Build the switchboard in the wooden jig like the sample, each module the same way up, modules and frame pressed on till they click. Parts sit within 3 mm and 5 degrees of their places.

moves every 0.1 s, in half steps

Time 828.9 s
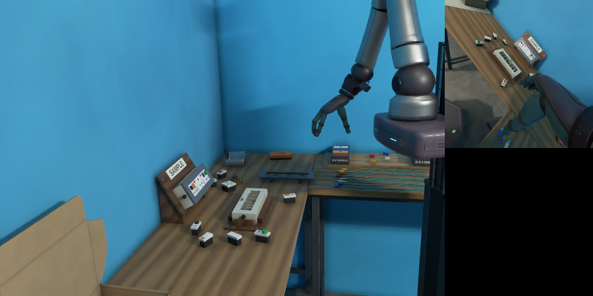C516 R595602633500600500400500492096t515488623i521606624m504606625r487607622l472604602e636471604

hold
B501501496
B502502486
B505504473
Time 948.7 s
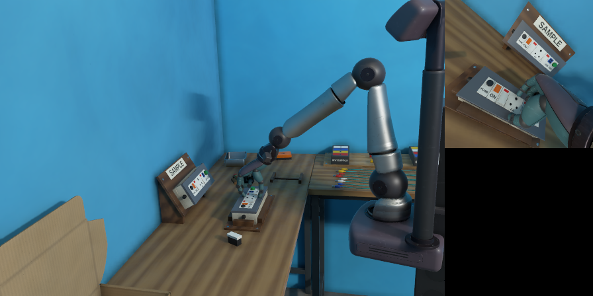C516 R516649611501600500404501528030t515512624i515569624m507544571r490541563l479540557e610545585

Rm500500501e503508543
Rt500503500e503510543
Re503510543
Re505512545
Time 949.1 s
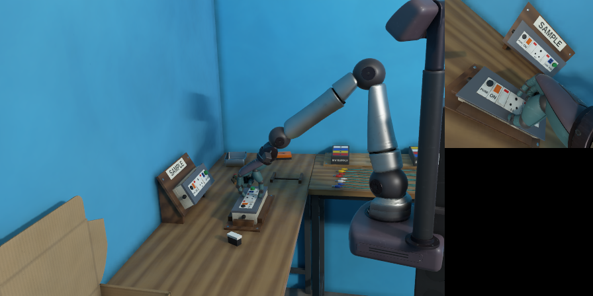C516 R516649611501600500404501528030t515511624i515569624m507544572r490541564l479540558e613546592

Ri500510502e505512547
Re506514549
Re506516551
Re508520553
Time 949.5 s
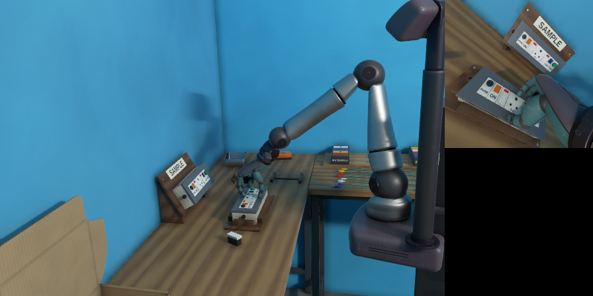C516 R516649611501600500404501528030t515511624i515569624m507544572r490541564l479540558e615548600

Re509524559
Re508528565
Re510534574
Rm500500501l500500501e511542580
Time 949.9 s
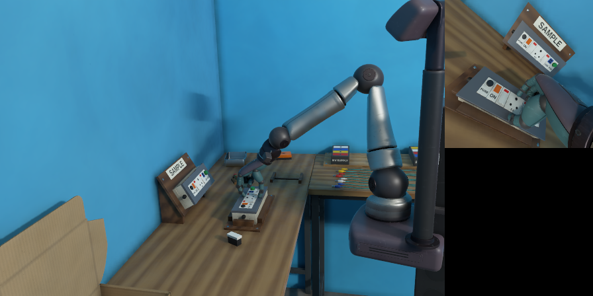C516 R516649611500600500404501528030t515511624i515569624m507544572r490541564l479540558e619553611

R504512500t500500501i500514502r500499501e517538564
R504486500t500489502i500524503m500500502e524524537
R510448497t500478500i500533501r500500502l500500501e541506509
R523408495t500477498e563496493
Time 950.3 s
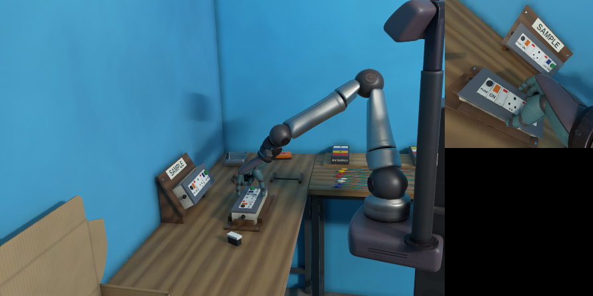C516 R517645611500600500404500528058t515497625i515597626m507544574r490540565l479540559e623558619

R550386486i500515497r500500501e590492484
R579392477e611500483
R594410473
R596428471e608528503
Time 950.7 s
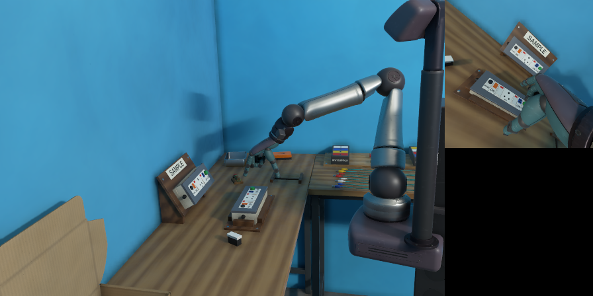C516 R529628608500600500404500528071t515488623i515605624m507544574r490540566l479540559e639557616

R579448477e585534514
R558464483
R535480492
hold
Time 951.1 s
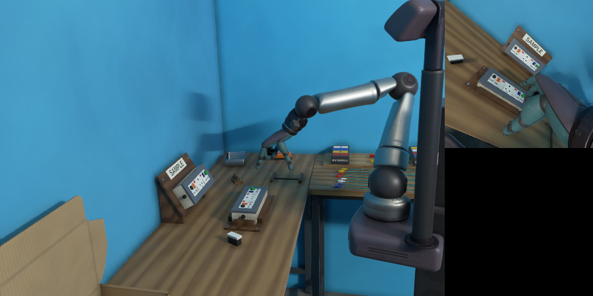C516 R538622605500600500404500528072t515488623i515605624m507544574r490540566l479540559e651562618

hold
R502500498
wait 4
R500500498
R498500498
hold
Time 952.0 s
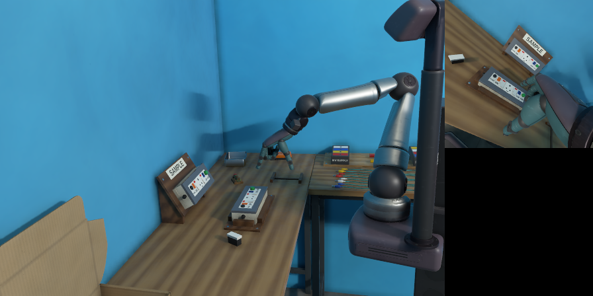C516 R538622605500600500404500528072t515488623i515605624m507544574r490540566l479540559e652562618

hold
hold
hold
hold
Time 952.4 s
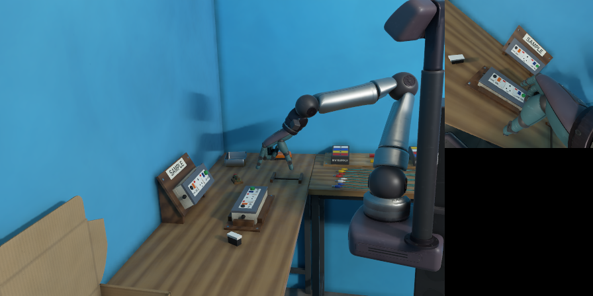C516 R538622605500600500404500528072t515488623i515605624m507544574r490540566l479540559e652562618

hold
hold
hold
hold
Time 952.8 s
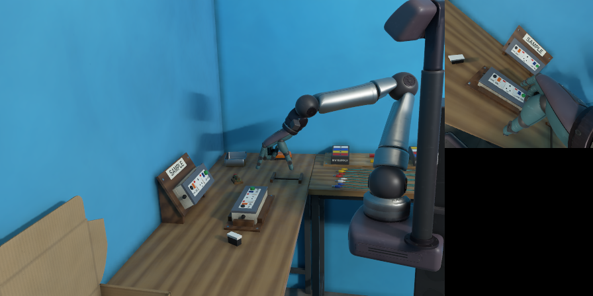C516 R538622605500600500404500528072t515488623i515605624m507544574r490540566l479540559e652562618

hold
hold
hold
hold
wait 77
done
